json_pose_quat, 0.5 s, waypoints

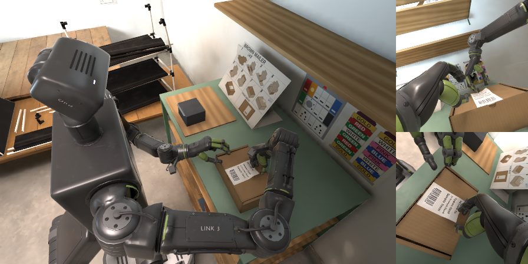R 531 -97 883, -2 -27 -96, 7 96 -28, 33, tips 15 24 124, 24 73 127, 7 71 126, -10 40 66, -22 39 59. L 413 -15 925, 75 -47 -46, -54 -3 -84, 39, tips 15 -20 124, 24 -74 125, 6 -74 125, -10 -40 66, -21 -39 59. Base. Camera 131 -437 1611, 26 62 -74, 92 -40 -1
{"right": {"position": [0.531, -0.097, 0.883], "rotation": [0.004, -0.037, -0.990, 0.139], "gripper": 0.033, "thumb": [0.015, 0.024, 0.124], "index": [0.024, 0.073, 0.127], "middle": [0.007, 0.071, 0.126], "ring": [-0.010, 0.040, 0.066], "little": [-0.022, 0.039, 0.059]}, "left": {"position": [0.413, -0.015, 0.925], "rotation": [0.175, -0.527, 0.674, -0.487], "gripper": 0.039, "thumb": [0.015, -0.020, 0.124], "index": [0.024, -0.074, 0.125], "middle": [0.006, -0.074, 0.125], "ring": [-0.010, -0.040, 0.066], "little": [-0.021, -0.039, 0.059]}, "base": [0.000, 0.000, 0.000]}

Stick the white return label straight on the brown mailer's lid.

{"right": {"position": [0.498, -0.100, 0.875], "rotation": [0.005, -0.035, -0.989, 0.145], "gripper": 0.031, "index": [0.024, 0.070, 0.126], "middle": [0.007, 0.070, 0.126], "ring": [-0.010, 0.040, 0.067], "little": [-0.021, 0.039, 0.059]}, "left": {"position": [0.427, 0.084, 0.961], "rotation": [0.176, -0.528, 0.674, -0.486], "gripper": 0.040, "thumb": [0.015, -0.019, 0.124], "index": [0.024, -0.075, 0.125], "ring": [-0.010, -0.040, 0.065]}}
